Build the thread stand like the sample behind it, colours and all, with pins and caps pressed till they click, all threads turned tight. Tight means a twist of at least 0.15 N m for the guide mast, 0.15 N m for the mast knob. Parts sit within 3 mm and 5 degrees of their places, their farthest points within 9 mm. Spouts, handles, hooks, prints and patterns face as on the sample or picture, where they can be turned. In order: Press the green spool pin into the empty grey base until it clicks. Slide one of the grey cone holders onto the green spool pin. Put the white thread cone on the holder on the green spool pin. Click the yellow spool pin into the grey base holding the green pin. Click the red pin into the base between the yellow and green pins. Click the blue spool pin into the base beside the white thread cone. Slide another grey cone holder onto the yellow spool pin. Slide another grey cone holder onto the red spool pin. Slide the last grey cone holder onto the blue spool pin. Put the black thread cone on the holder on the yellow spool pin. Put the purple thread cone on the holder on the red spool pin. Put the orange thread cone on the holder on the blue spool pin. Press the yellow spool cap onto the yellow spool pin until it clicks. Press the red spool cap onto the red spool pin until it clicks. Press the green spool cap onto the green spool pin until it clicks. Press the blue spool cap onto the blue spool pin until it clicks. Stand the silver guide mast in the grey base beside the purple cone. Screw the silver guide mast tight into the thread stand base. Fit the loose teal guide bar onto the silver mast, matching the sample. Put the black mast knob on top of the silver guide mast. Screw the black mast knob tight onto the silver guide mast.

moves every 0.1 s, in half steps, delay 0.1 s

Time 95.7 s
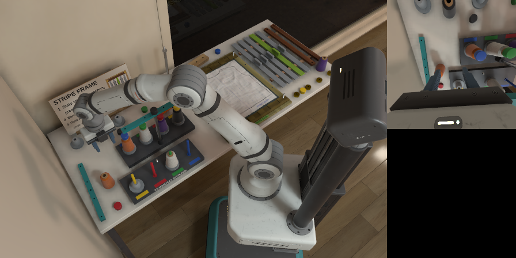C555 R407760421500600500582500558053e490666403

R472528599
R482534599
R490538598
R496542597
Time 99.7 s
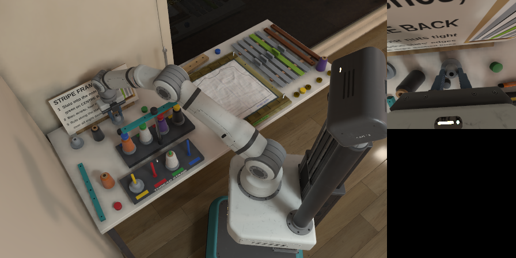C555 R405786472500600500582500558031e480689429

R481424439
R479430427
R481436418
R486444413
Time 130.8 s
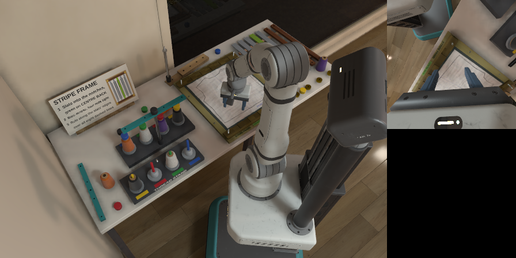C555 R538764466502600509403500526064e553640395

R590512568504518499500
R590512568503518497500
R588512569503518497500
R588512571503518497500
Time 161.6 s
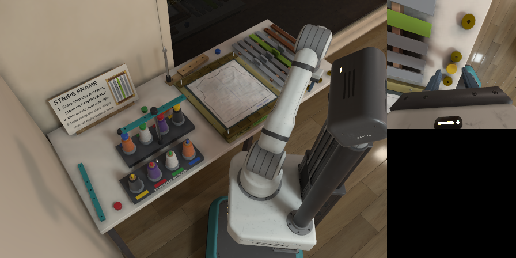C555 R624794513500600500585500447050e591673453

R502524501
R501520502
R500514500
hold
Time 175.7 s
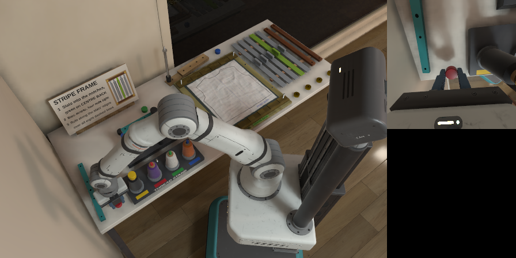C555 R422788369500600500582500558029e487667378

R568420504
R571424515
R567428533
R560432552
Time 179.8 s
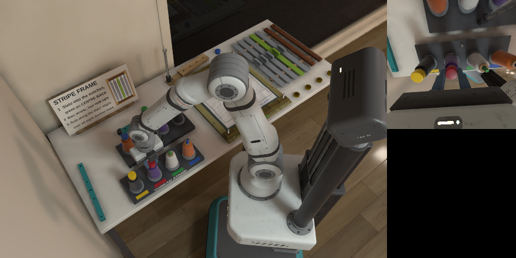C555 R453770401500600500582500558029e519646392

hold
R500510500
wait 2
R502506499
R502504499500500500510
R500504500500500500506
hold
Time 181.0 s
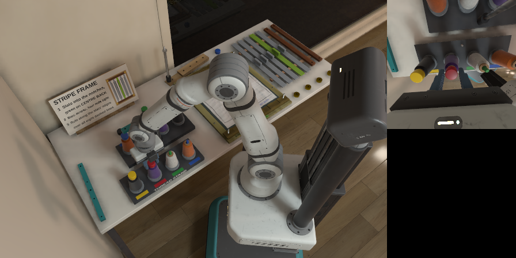C555 R453770401500600500582500558038e519647392

R497450503
R494428508
R488414522
R481410536
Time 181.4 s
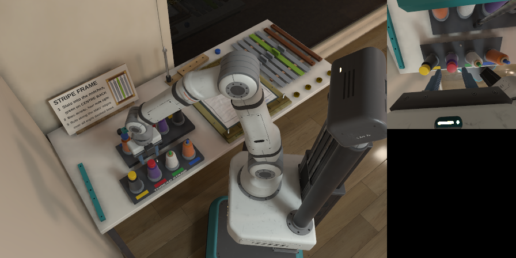C555 R452755403500600500582500558050e528644391

R473416551
R468426563
R465440574
R463454583
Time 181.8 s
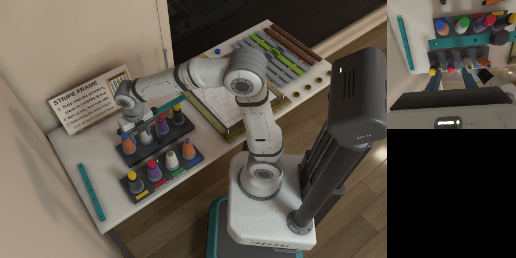C555 R445738416500600500582500558050e528644394

R465474591
R469496596
R473522595
R477542589
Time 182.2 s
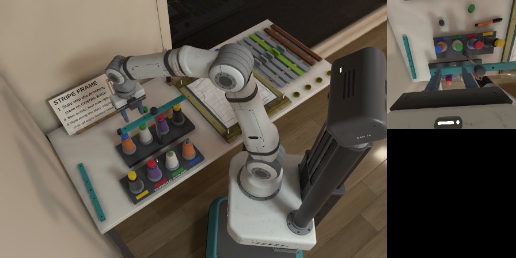C555 R438737437500600499582500558050e519648402

R482558582
R486566577
R491572573
R493576571
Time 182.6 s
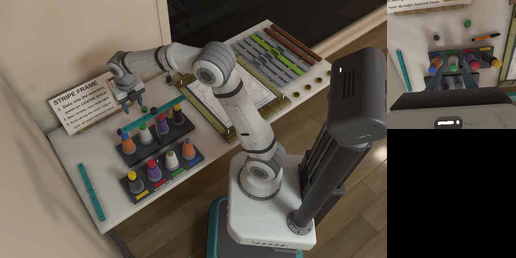C555 R435749452500600500582500558050e512653410

R496578568
R498578565
R500578566
R500578566
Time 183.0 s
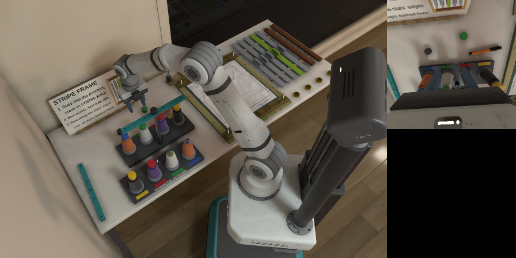C555 R434768469500600500582500558050e501664423

R502578568
R504576565
R507566560
R506554552
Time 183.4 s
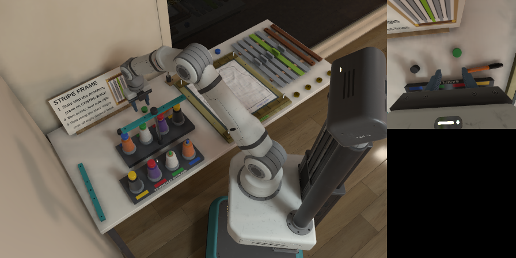C555 R435783482500600500582500558050e497672432

R504538536
R505528524
R503520512
R501518504
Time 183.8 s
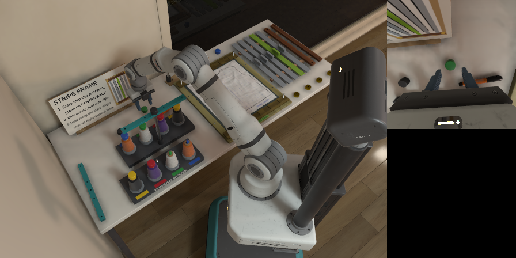C555 R436791489500600500582500558050e494679439

hold
R499502498
hold
hold
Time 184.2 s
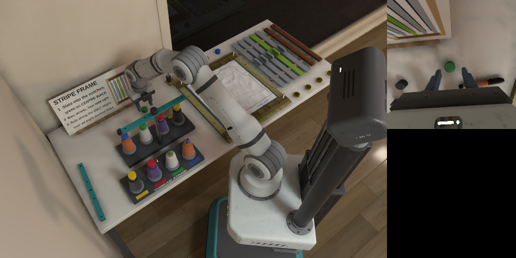C555 R436793489500600500582500558050e494681439

R500500500
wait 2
R496504501
R495510504
R493520504
R493524504
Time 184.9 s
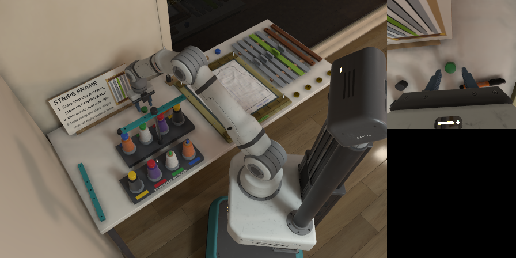C555 R435794489500600500582500558050e493683440

R494522502
R498514501
hold
hold
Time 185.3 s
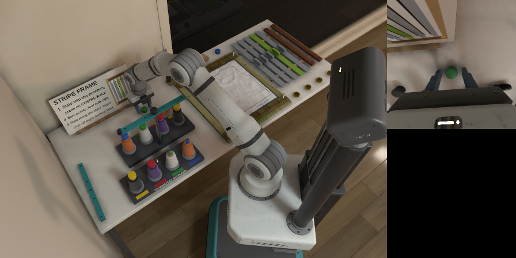C555 R434799490500600500582500558050e491685441

R500500500500500500460
R500500500500500500460
R500500500500500500460
R502500499500500500460
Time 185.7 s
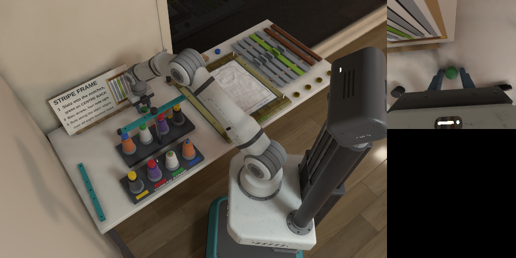C555 R434799490500600500582500558037e491685441

hold
hold
R500498500
R499490498
R499482496
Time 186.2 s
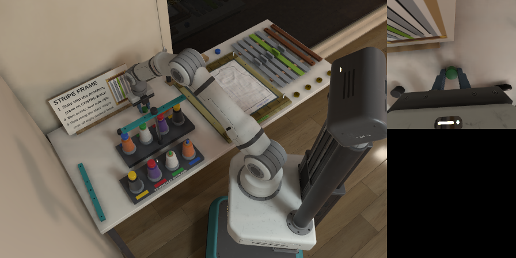C555 R434799490500600500582500558029e491685441

R499470488
R495458476
R493438460
R492422448
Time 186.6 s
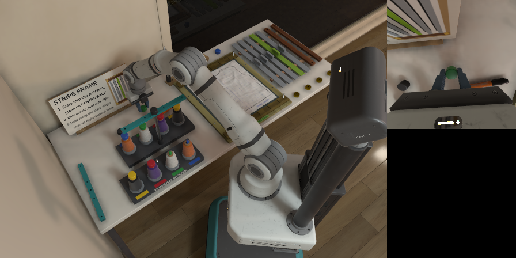C555 R434792487500600500582500558029e493681438

R494414441
R495414439
R499414436
R502414435
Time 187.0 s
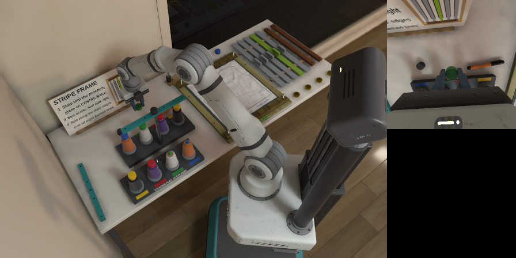C555 R432772473500600501582500558029e500666425

R504414434
R506416434
R512420430
R517422429
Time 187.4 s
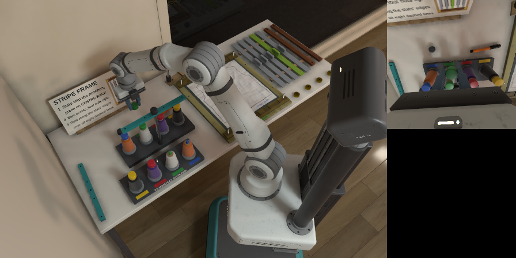C555 R433754458500600501582500558029e508656414

R524426429
R531430425
R540440422
R548452420
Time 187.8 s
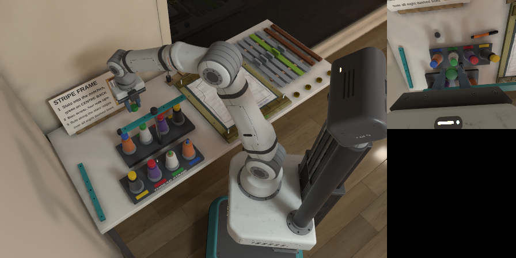C555 R439738442500600501582500558029e521647403

R559476421
R568500423
R570530432
R567554444
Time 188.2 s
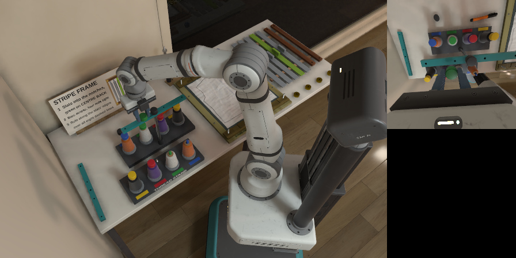C555 R453735425499600501582500558029e536642394

R558574457
R552582464
R544582471
R535574478
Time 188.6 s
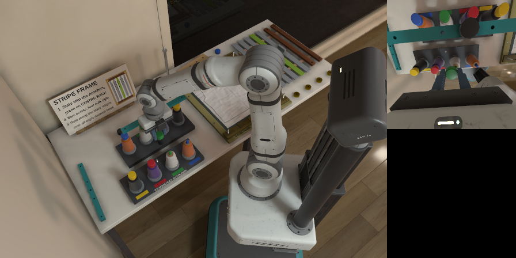C555 R464749416500600500582500558029e539641392

R525558487
R516542491
R509528495
R504520499
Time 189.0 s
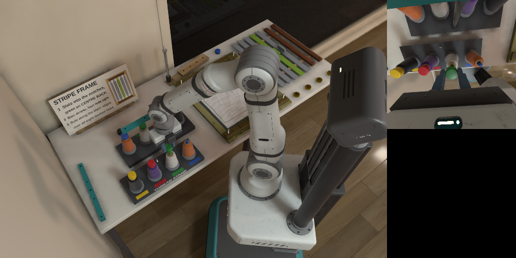C555 R470762413500600500582500558029e536642393

R500510500
hold
hold
hold
